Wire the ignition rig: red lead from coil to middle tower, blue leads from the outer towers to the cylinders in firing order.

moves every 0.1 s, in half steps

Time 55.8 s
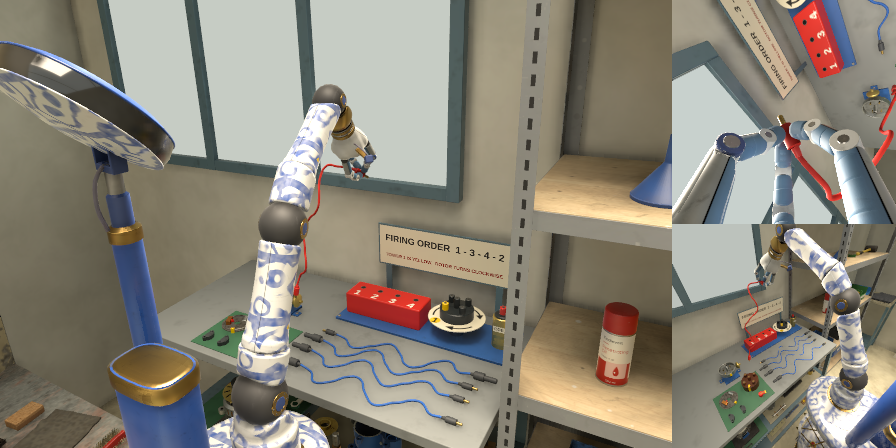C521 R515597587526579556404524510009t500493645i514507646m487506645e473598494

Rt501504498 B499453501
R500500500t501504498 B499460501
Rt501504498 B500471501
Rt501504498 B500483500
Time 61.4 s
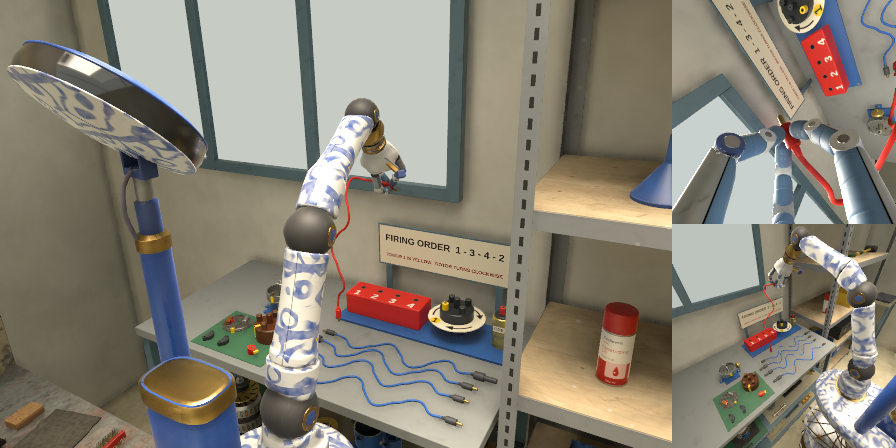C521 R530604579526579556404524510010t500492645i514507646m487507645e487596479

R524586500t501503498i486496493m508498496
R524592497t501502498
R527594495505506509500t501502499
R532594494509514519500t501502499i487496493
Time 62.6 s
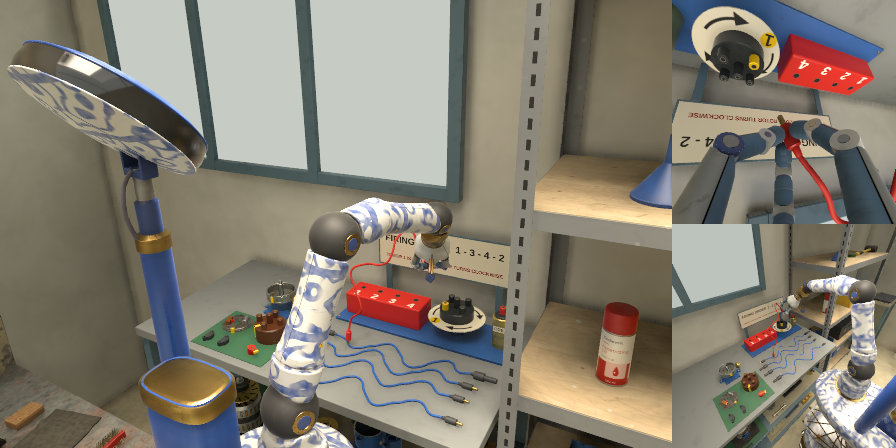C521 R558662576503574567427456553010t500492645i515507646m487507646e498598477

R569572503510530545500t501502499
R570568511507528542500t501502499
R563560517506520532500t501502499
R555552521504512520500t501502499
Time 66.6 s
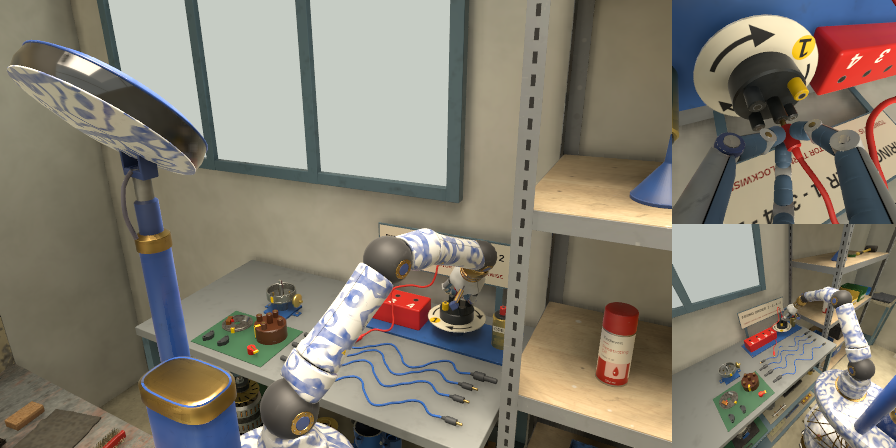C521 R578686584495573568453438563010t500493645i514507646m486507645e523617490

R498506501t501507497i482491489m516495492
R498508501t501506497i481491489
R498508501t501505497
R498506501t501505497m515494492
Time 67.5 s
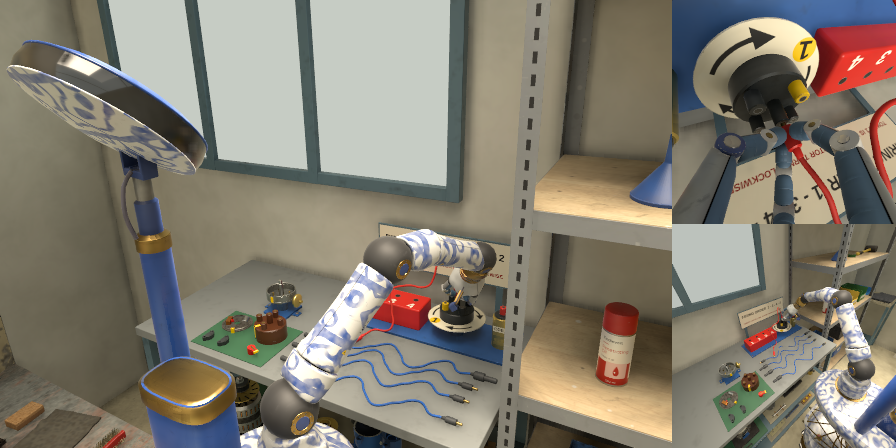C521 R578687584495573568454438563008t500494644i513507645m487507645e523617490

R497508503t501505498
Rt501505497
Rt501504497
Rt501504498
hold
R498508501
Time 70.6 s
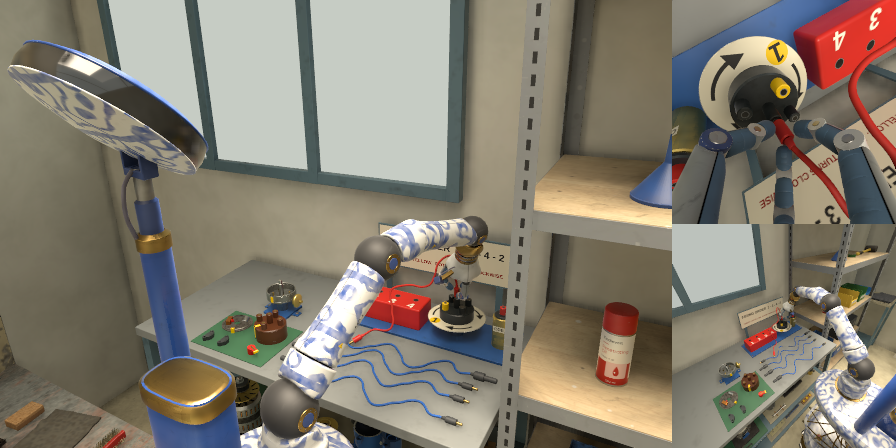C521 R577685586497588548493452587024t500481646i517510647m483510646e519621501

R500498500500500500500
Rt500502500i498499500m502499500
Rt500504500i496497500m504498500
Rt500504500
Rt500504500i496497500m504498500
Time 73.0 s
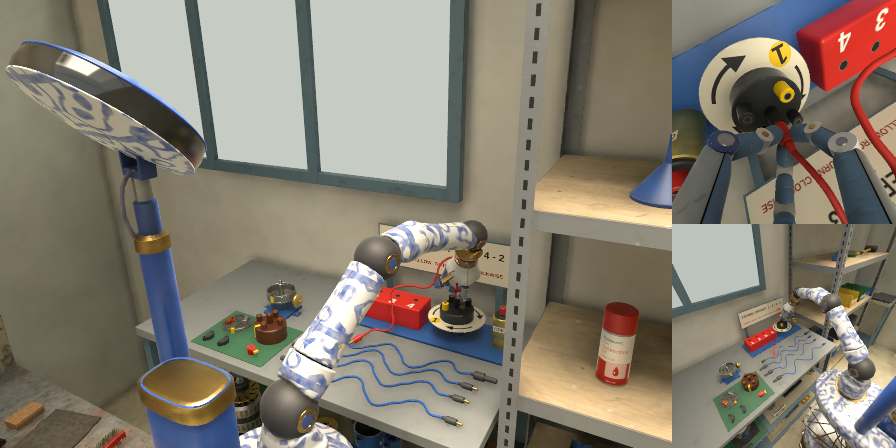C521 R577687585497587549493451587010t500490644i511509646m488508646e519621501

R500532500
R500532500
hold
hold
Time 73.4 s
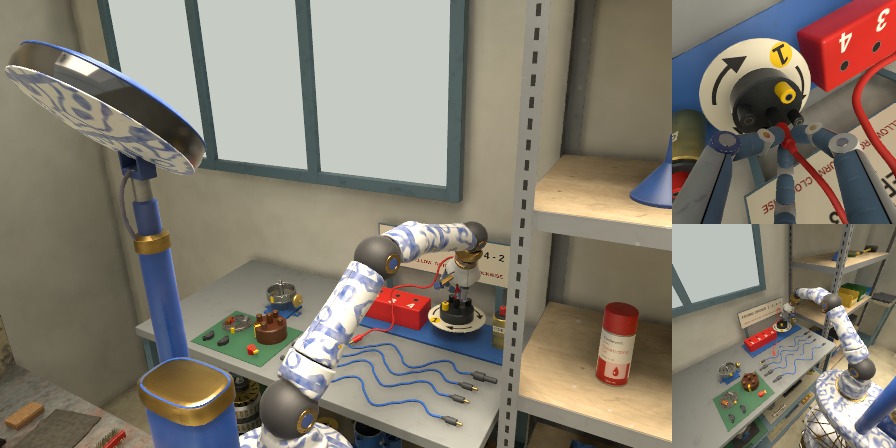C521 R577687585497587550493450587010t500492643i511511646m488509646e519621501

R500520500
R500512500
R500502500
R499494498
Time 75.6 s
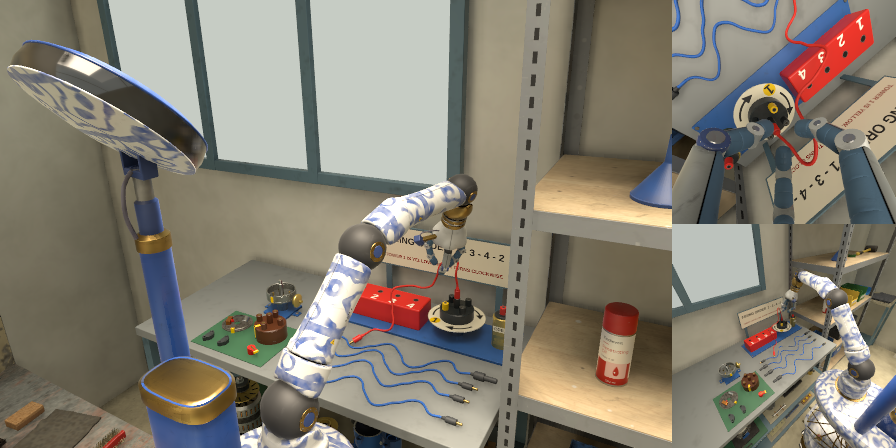C521 R562659574488593534520469593026t500479647i518511647m482510647e511612497

R409490518465536530500
R409506526465536530500
R414516529463538527500
R419526528461538526500
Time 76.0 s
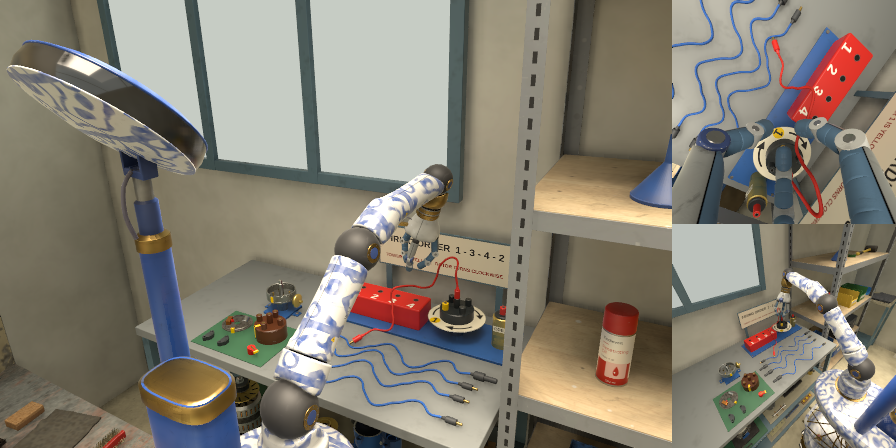C521 R545660577476596516545496589026t500479647i518511647m481510646e509618507

R420536530462536523500
R420544524462536517500
R423552522462536512500
R430564521461538507500
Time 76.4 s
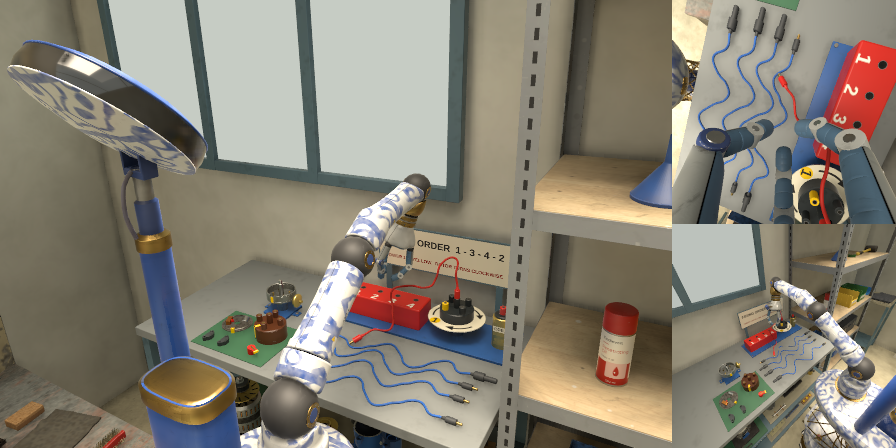C521 R526671582466594494568529567027t500479647i518511647m481510646e506627517

R440576520463536506500
R449592518464534507500
R455602512467530508500
R470600508476518513500
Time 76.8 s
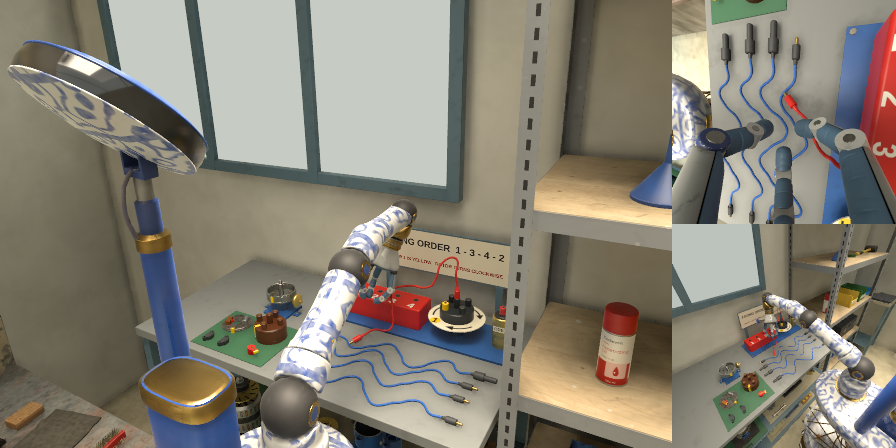C521 R515690585458588479578547540027t500479647i518511647m481510646e504638526

R480592504486506515500
R491578502495500510500
R494558500
R496532498e491498505
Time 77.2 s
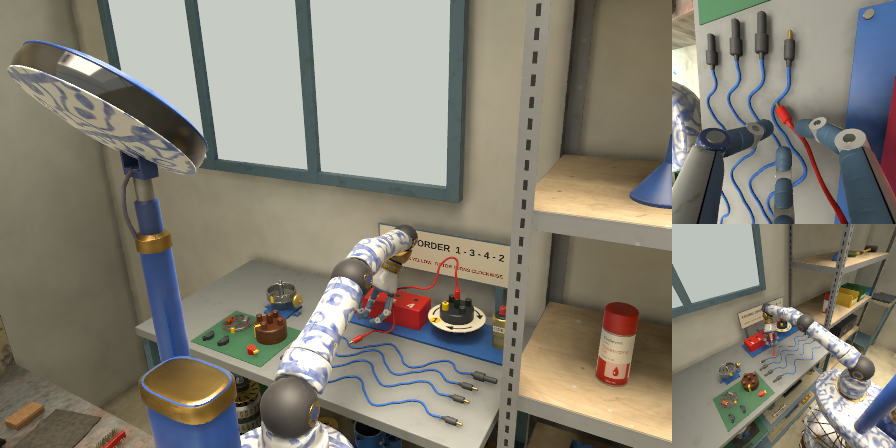C521 R513705585453585476576553538027t500479647i518511647m481510646e505646529

R500510500e491498502
hold
hold
hold
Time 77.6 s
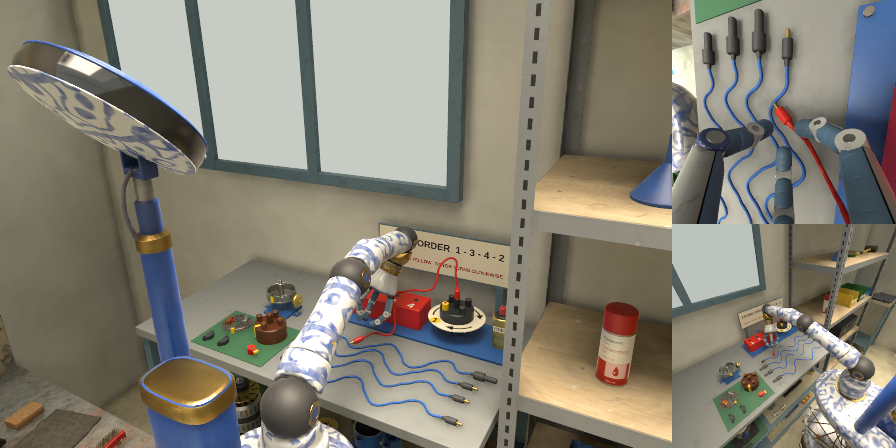C521 R513706585453585476576553538027t500479647i518511647m481510646e504646529

hold
hold
R499514493500508506500
R497528487498518510500
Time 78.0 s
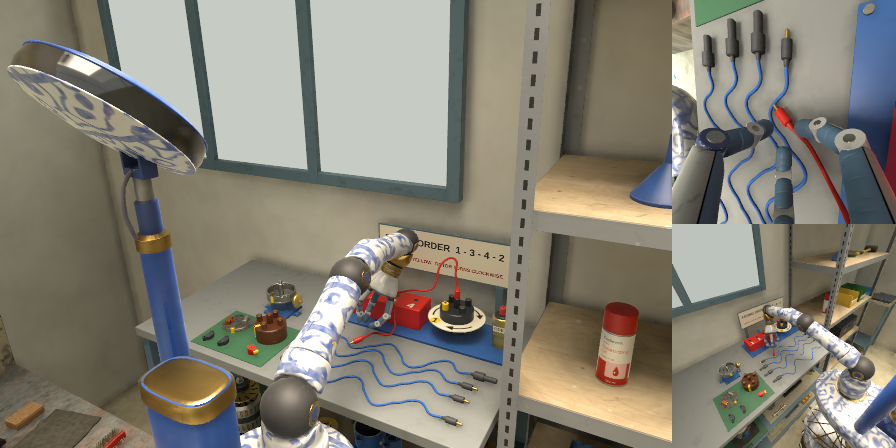C521 R513707585451584477576554536027t500479647i518511647m481510646e504645529

R495532485495518510500
R492528488495514507500
R491524492498508504500
R489516494
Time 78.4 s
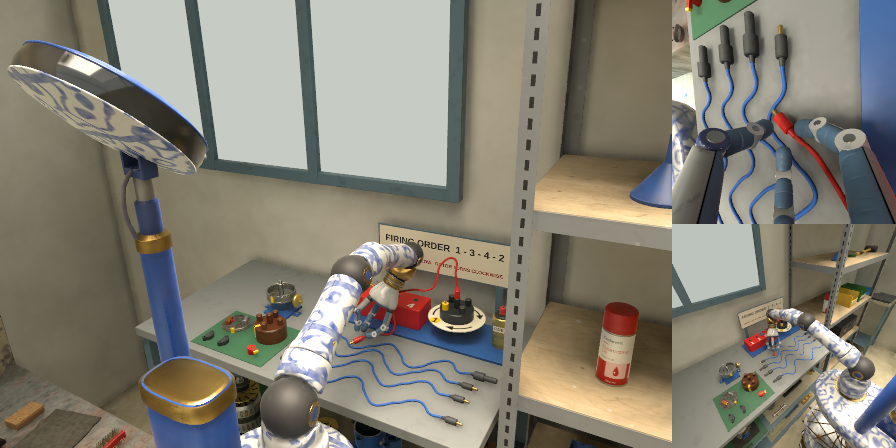C521 R510714583444580480576559527027t500479647i518511647m481510646e505643528

R495508497
hold
hold
R500500500
hold
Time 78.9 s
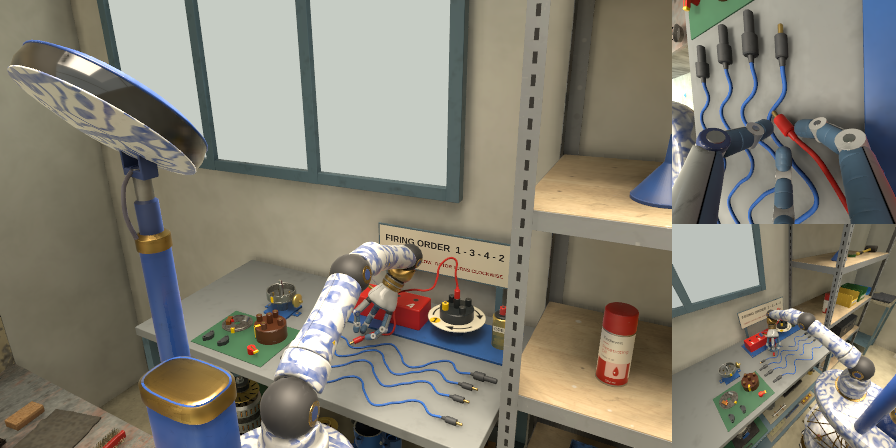C521 R510714582444581480576559527027t500479647i518511647m481510646e504642527

R496506498502500496500
R490512495503500495500
R488514495502500496500
R489512496500500497500
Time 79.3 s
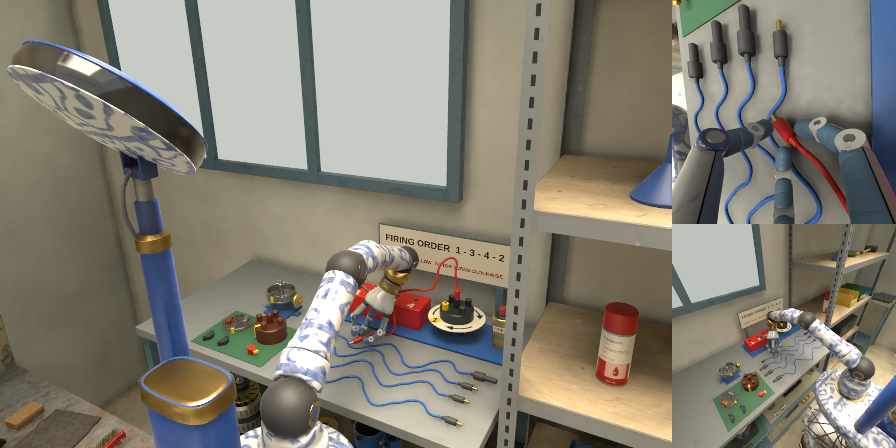C521 R508717582446582481578557527027t500479647i518511647m481510646e502640527

R493512498
R493510498t500503500i497498500m502499500
Rt500505500i495497500m504498500
R499504498t500505500
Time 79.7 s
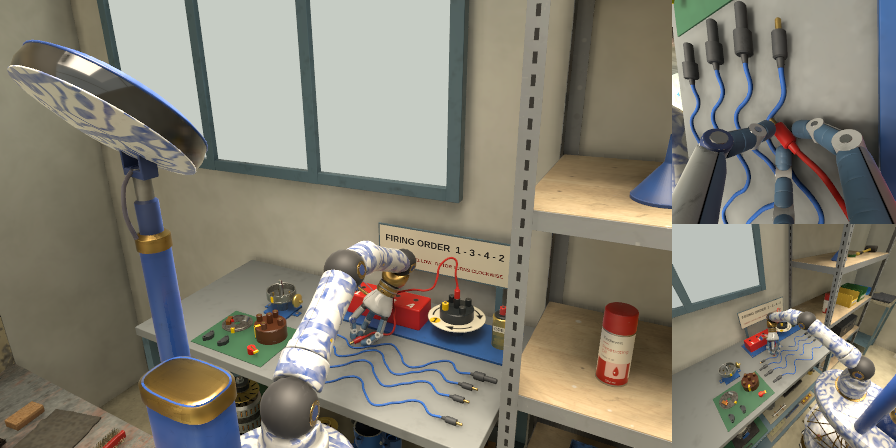C521 R507718581447583481578556527022t500481647i516509647m483510646e501639527

R500504500t500505500i495498500m504498500
Rt500503500i495498500m504498500
R500504500t500503498i496499498m503499498
Rt500506497i493497496m507497496
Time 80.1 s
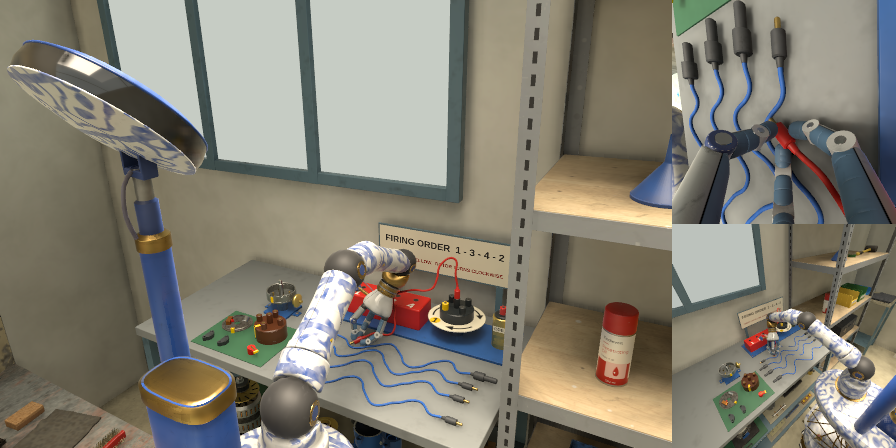C521 R507719581447583481578556527016t500484647i513507647m485507646e501639527

Rt500508496i491496494m510496495
Ri491496495m509496496
hold
hold
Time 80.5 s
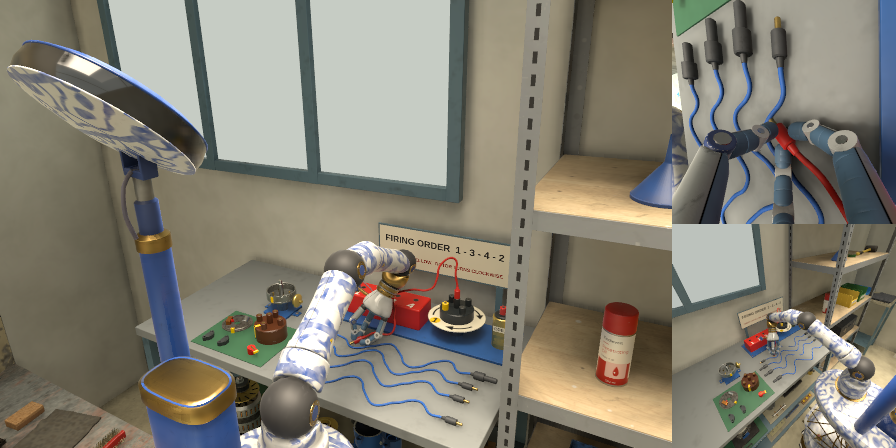C521 R507719581447582481578557527015t500485646i513506646m486507646e501639527

R500490500t500510495i489494494m512495494
R502476499502500499500i488494494
R504462499503500497500i487494493m513494494
R509452498505498493500
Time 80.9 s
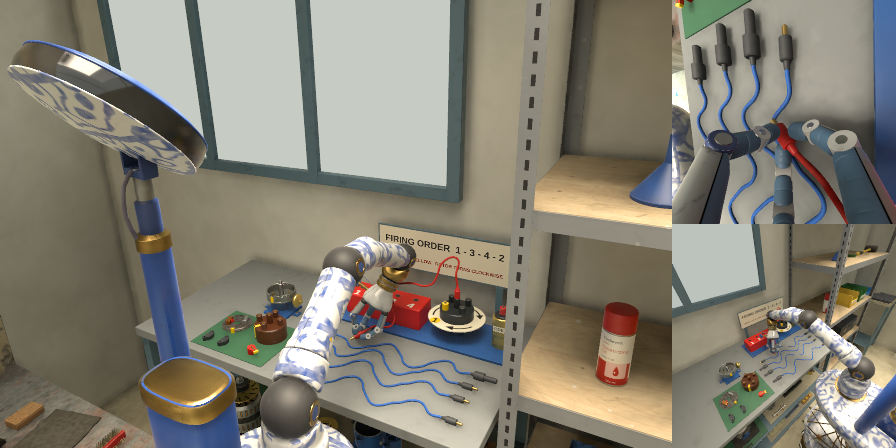C521 R507715581447583482578556528013t500487645i513506646m486507646e501637526

R516438494508496488500
R526422491514494483500m513494493
R548410485520492474500
R567406479525490468500
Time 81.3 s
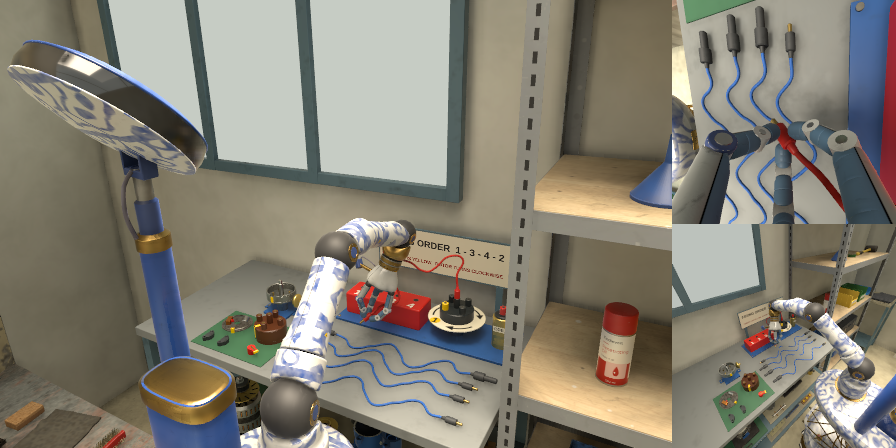C521 R516697579462592491584538538013t500487645i513506646m486507646e497624519

R581414475527488464500
R590424472525486462500
R598436473524486458500
R605446472524486455500
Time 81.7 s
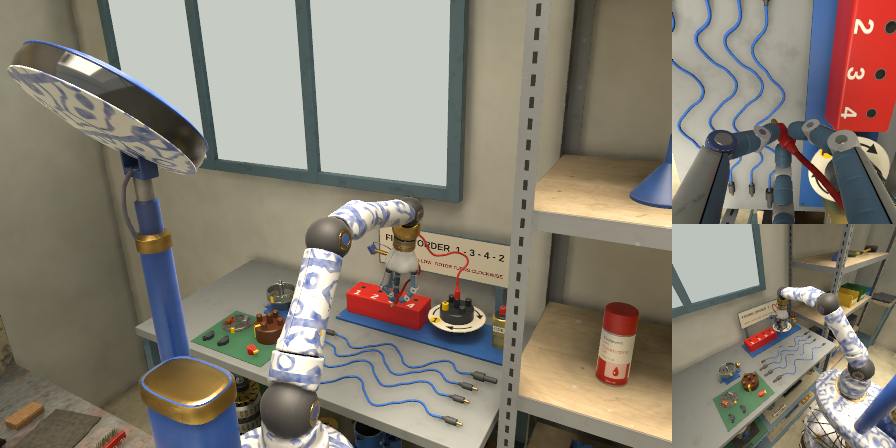C521 R536682574490599508586504550013t500487645i513506646m487507645e494611506

R610456471524486455500
R614464473523486456500t500507497i486495493m512495494
R615472474522486455500e493476464
R617478476519486455500i486496493
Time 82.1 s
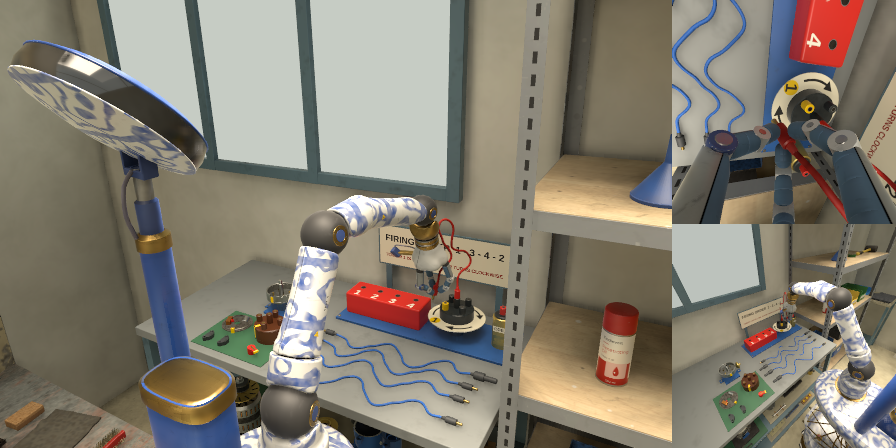C521 R558675570516596523578473556013t500487645i513506646m487507645e493604497

R618484477517488456500m513495494
R619492481517490459500
R614498485515492463500
R607504492511492470500i486495493m513495493
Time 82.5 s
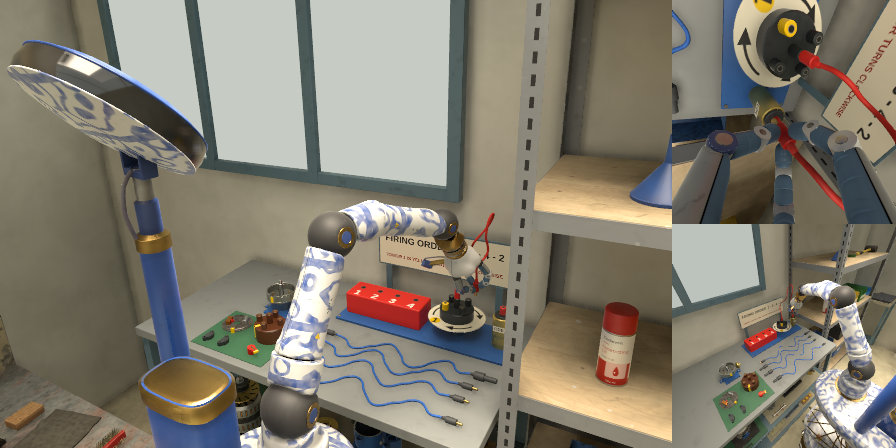C521 R587673566542582537560443557013t500487645i513506646m486507646e496603493

R591510498506496482500
R576512505
R557514511
R539514514502500499500
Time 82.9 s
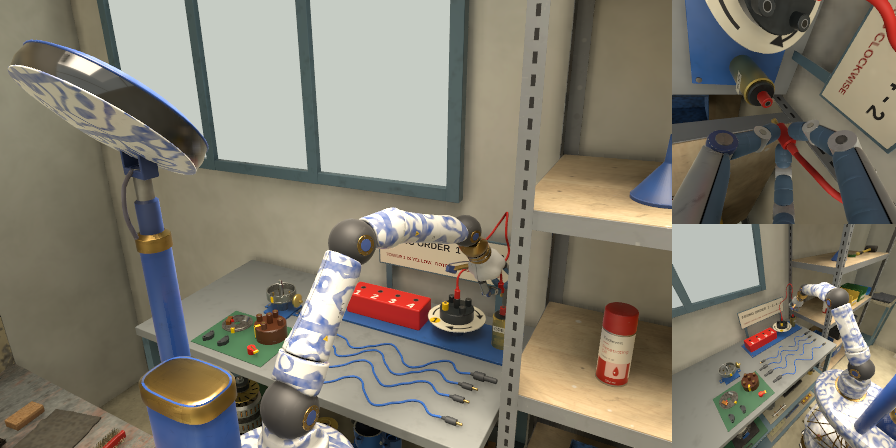C521 R602675567546580539556440557013t500487645i513506646m486507646e506609497

R519510510i485496493
Rm514496493
hold
R500500500
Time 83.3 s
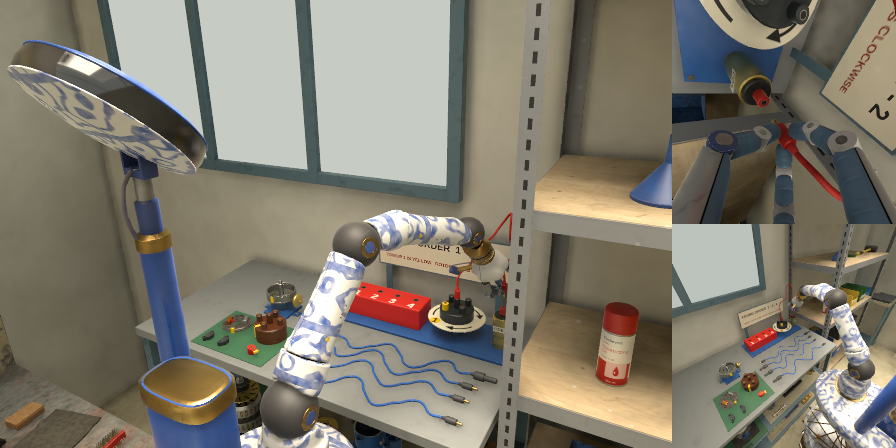C521 R603676568547579540556439556013t500487645i513507646m487508646e508611498

Ri485495492
R500504500t500506497
R500516503498502504500
R500526503498504510500i485496492
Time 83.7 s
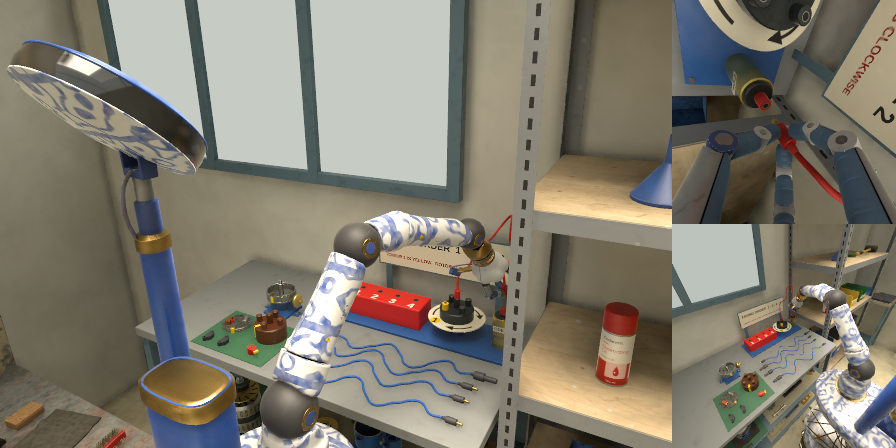C521 R603678569545580539558441556013t500487645i513507646m487508646e509612498

R501530504498506510500
R501524502498504507500
hold
hold
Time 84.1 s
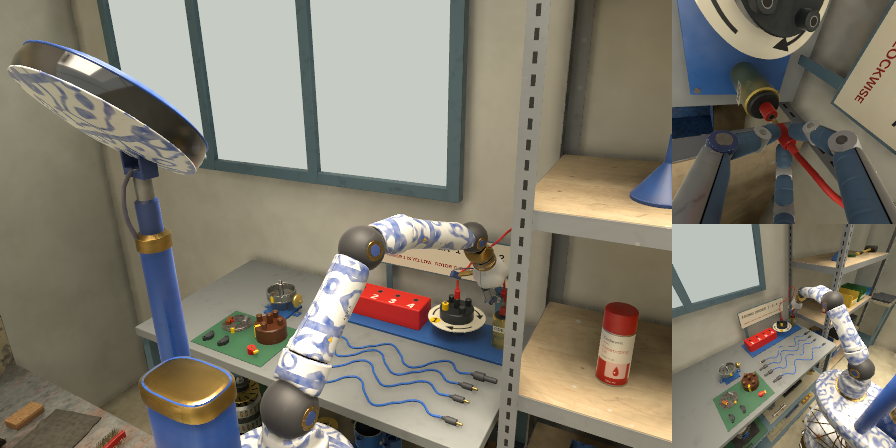C521 R603682569543583537561444555013t500487645i512507646m486508646e511614500

hold
hold
R500500500
hold
hold
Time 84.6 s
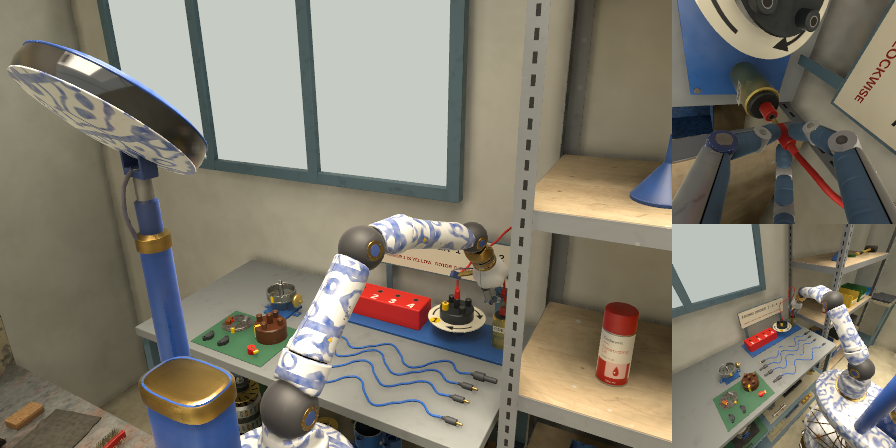C521 R603682569543583537561444555013t500487645i512507646m486508646e511614500

R497504500499496496500
R496506501498494494500
R496508501t500505498
R498510501
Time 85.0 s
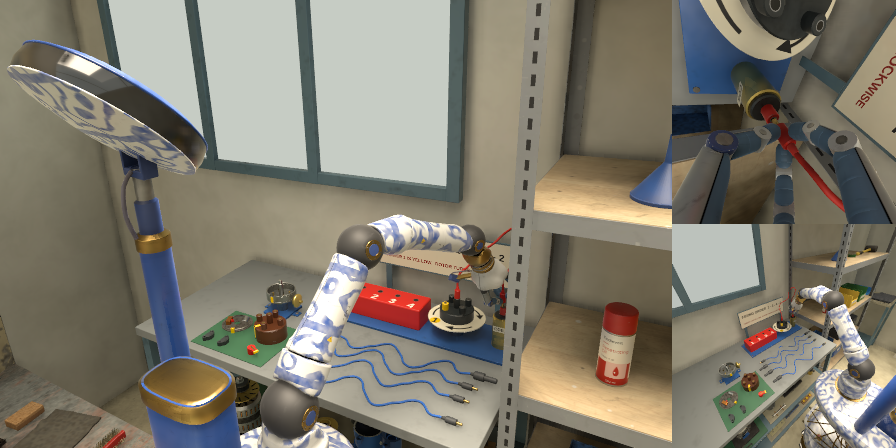C521 R603683569544582537558443558013t500487645i512507646m486508646e510614500

R500510500
R500508500
R500508500i485496493
hold
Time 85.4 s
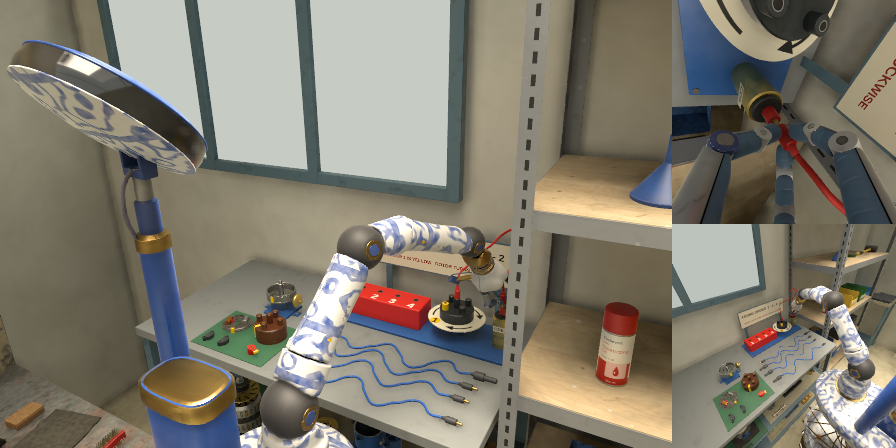C521 R603684569544582537558442557013t500488645i512508646m486509646e510614500

hold
hold
R500510500t500507496i482493489m519492489
R500516500t500515491i473487480m528487480
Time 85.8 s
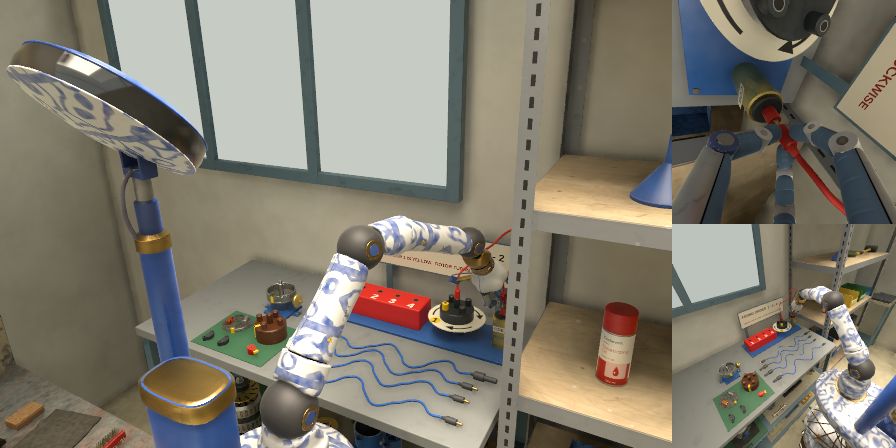C521 R603685569544581538558442557012t500489645i512508645m486509645e510614500

R500520500t500519488i468484474m533484474
R498522501m533483474
R498526501t500516490
R498530501i469484476m532483476
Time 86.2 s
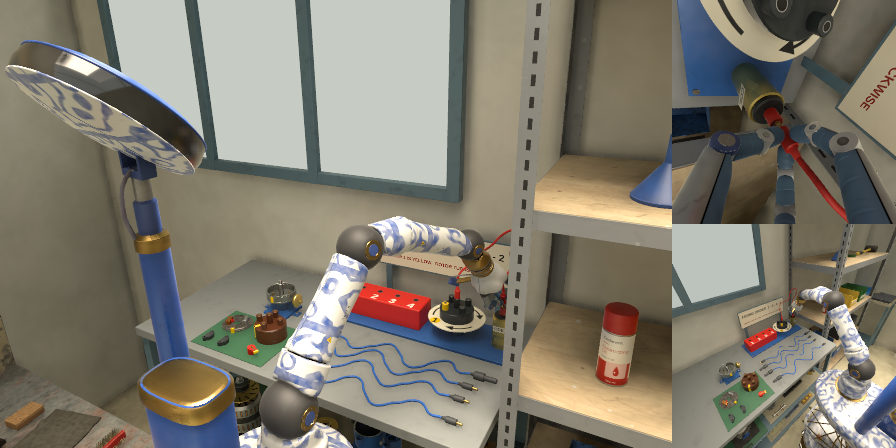C521 R603685569545581538558441557010t500492643i511509645m487510645e510614500

R498534501t500518488i471480477m530481477
R500538503
R500542503
R500544503
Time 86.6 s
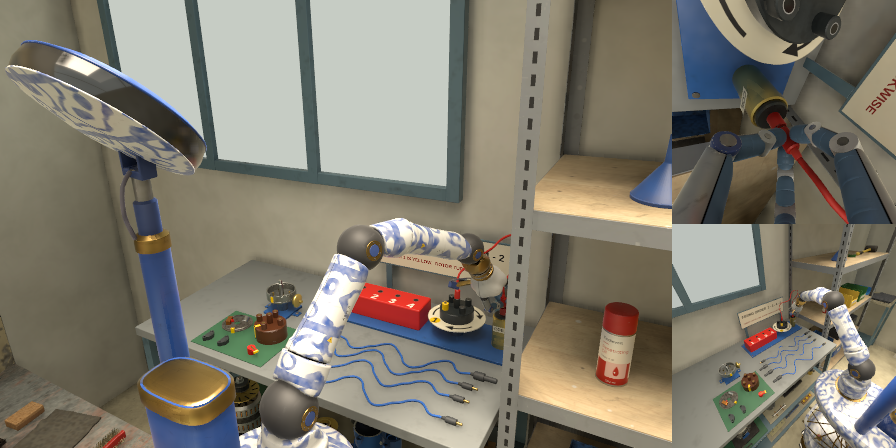C521 R603688569545581538557441557009t500494642i511509645m486510645e510614500

R498532501
hold
hold
R498514501t500516489i470479474m532479474
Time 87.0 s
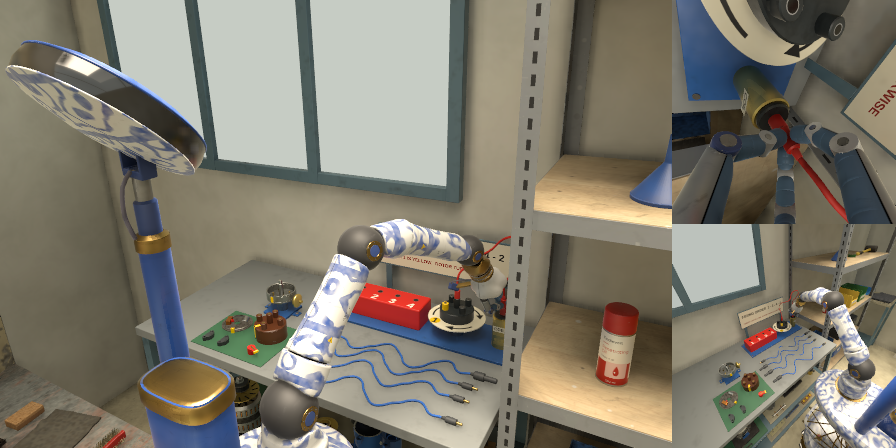C521 R603689569545581538558441557009t500495641i511510645m486510645e511614500

R498504501t500512492i476483482m526484482
R498494501t500504497i491494495m510494495
R499486498t500500499i500501500m500501500
Rt500500499i501502500m500502500
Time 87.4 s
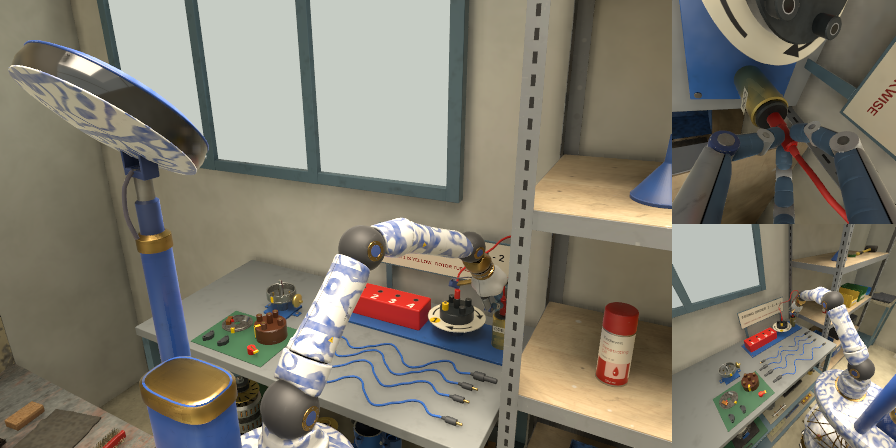C521 R603687569544582537558443558012t500492642i512509646m484509646e511614500

R500488500500500503500t500500499i501502500m500502500
R504488505495504512500m500502499
R508490506490510519500
R505494506492508515500
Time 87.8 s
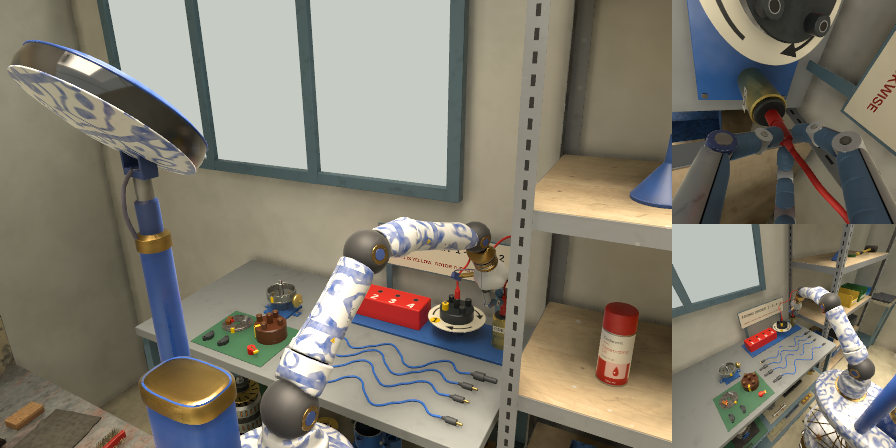C521 R603685569537587532566451557015t500490642i513511646m484511645e513618503

Rm501500500
Rm502499500
Rt500492504i501497501m499499501
Ri499496501m501497501
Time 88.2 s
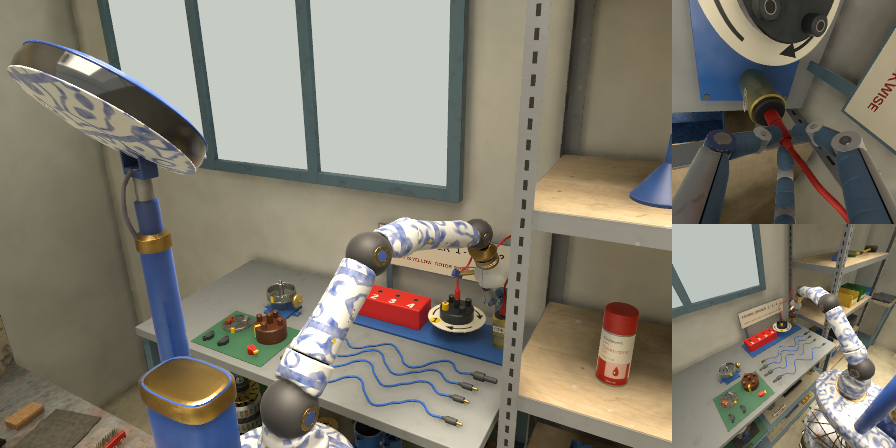C521 R603685569536588531567452557017t500487644i514509646m484510646e514619504

Rm501497501
Ri496497500m503498500
Ri496497500m504498500
Ri496497500m499500500
Rt500506498i492495495m508495496
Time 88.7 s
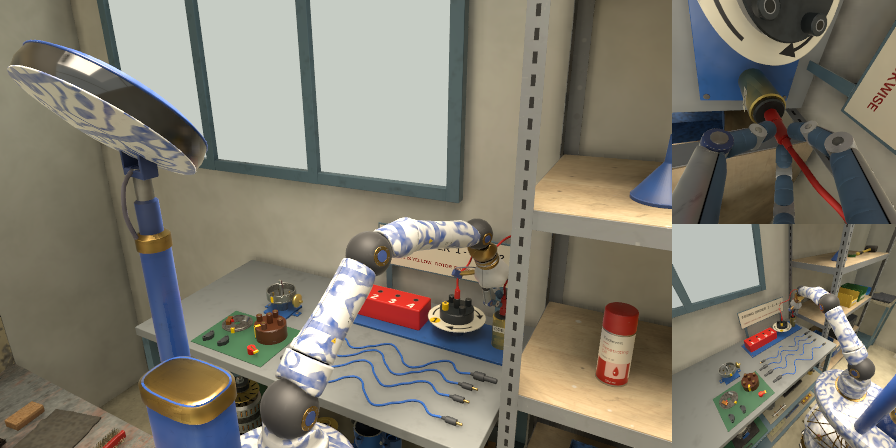C521 R603685569536588531567452557016t500482646i511506647m485509647e514619504

Rt500516492i480489485m520488487
Rt500524485i470483474m531483476
Rt500523485i468483471m533482473
Rt500521486i469484472
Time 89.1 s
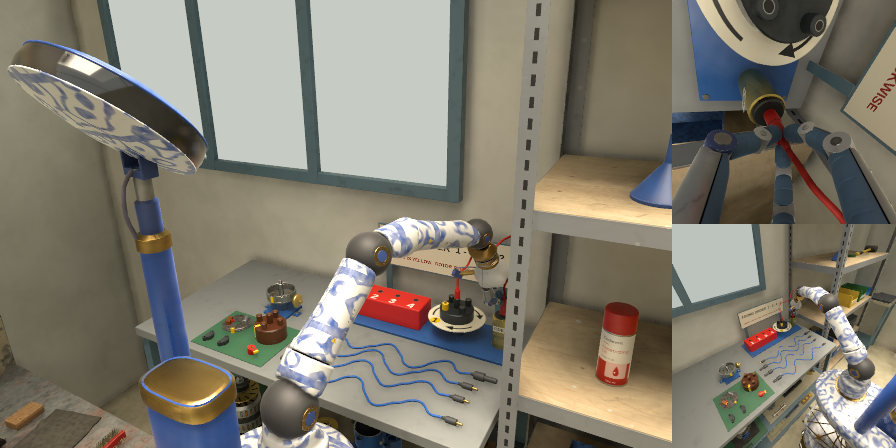C521 R603685570536588531566452557007t500489643i508503645m487507645e514619504

R500500497t500518489i472486477m530484477
Rt500514492i476488482m526486482
Rt500511494i480491486m521489486
Rt500507497i485494491m517491491
R500502497t500503499i490497495m512494494
R500506500t500499500i495500497m507497497
R500512500t500499500i495500498m506497497
R498518501m506497497
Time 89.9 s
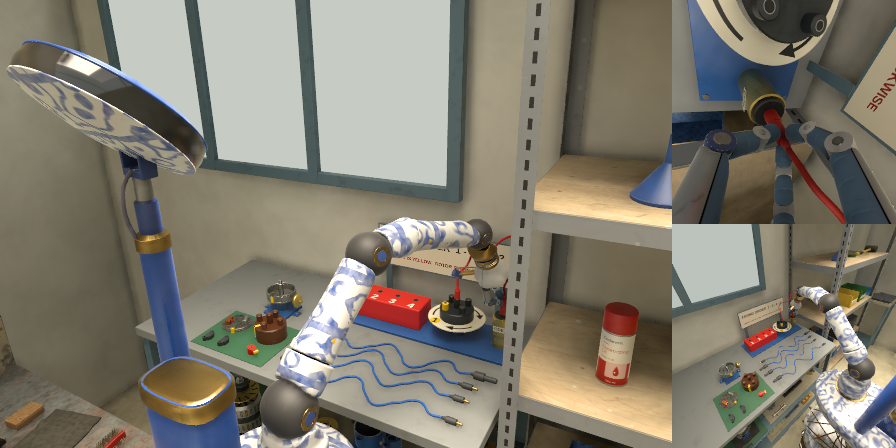C521 R603685569537588531566452557011t500487644i510505645m486508646e514619504

R498522501
R500526500i494497497m507495497
R501530502i492496496m509493496
R501534502t500502499i492494495m509493496
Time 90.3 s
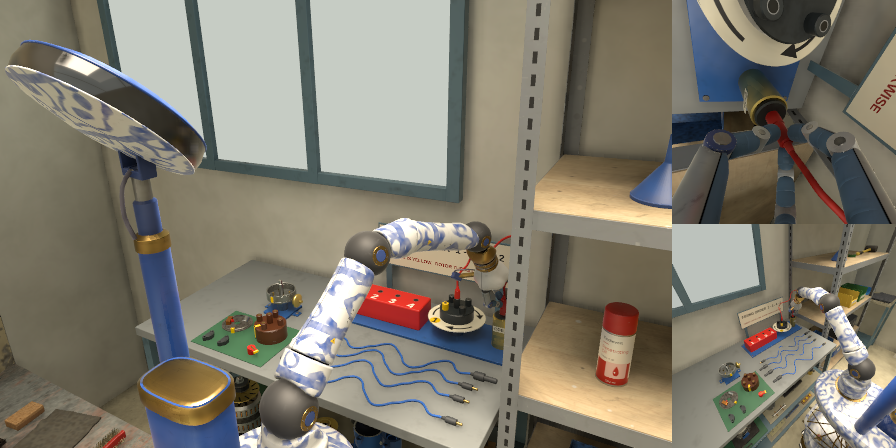C521 R603687569537587532566451557013t500487644i511507646m486511645e514619504

R500534503t500503499i490493495m510492496
R499520498t500504498m512492494
Ri489492494m514491493
Rt500503499i488491493m515489492
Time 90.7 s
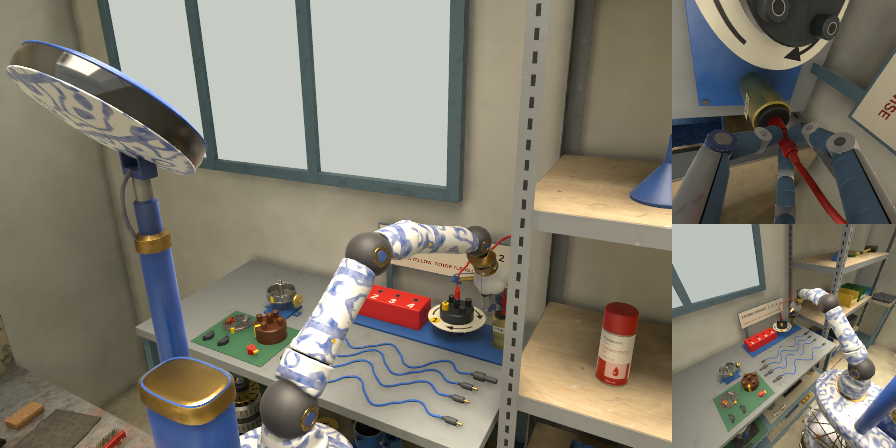C521 R603689569537587532566451557011t500490643i510507645m486511646e514620504

Rt500503499i487490492m516488491
R500514500t500504498i486490491m517488490
R500510500t500505498i485489490m518488489
R500506500i484489490m519487489
R500500500t500506497i483489489m520487488
R500496500t500507496i482489488m521487487
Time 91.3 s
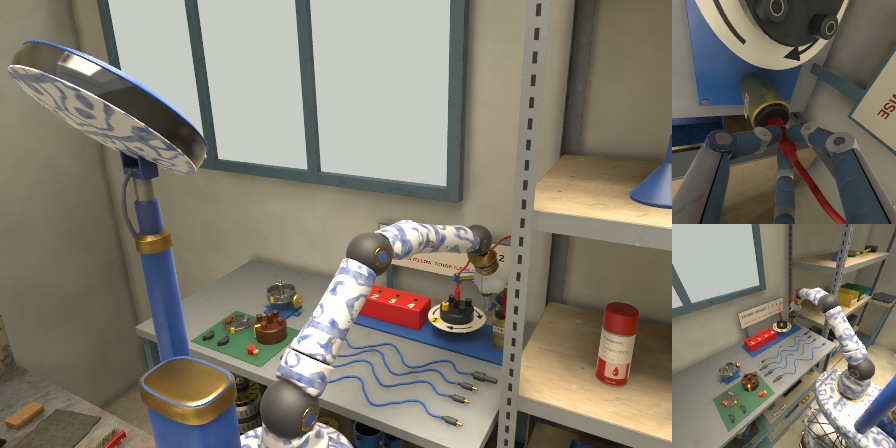C521 R603689570537588531567452557011t500489643i510506645m486510646e515620504

R499496498t500509495i481489487m522487486
R499494498t500510495i480489487m523487485
hold
Rt500512494i478489486m525487484
Rt500513493i477489484m526486483
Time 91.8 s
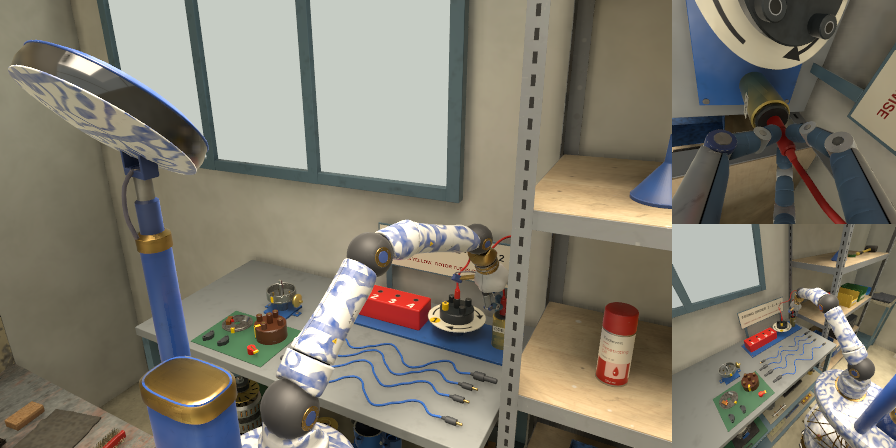C521 R603689570536588531567452557010t500488644i509505645m486509646e515620504

Ri477488483m527486482
Rt500510495i481491488m521489487
R499498498t500504498i493497496m508496496
R499500498t500499500i501500500m499500500
R499498498t500499500i501501500m499501500
R499494498t500498500i501501500m499501500
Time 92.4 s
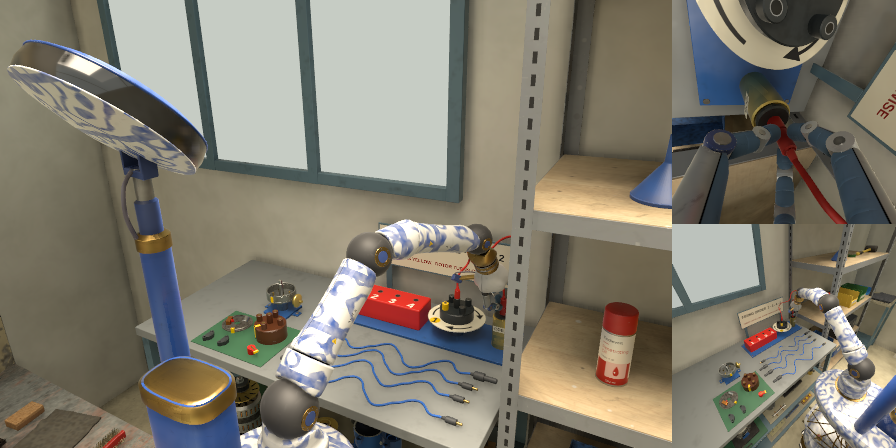C521 R603688570536588531567452557013t500487644i511506646m484510646e515620504

R491482492t500498500i501501499m499501499
R480470486499498498500t500498500
R466464479488488492500t500499500
R455468476476476484500t500498500i502501500m499500499
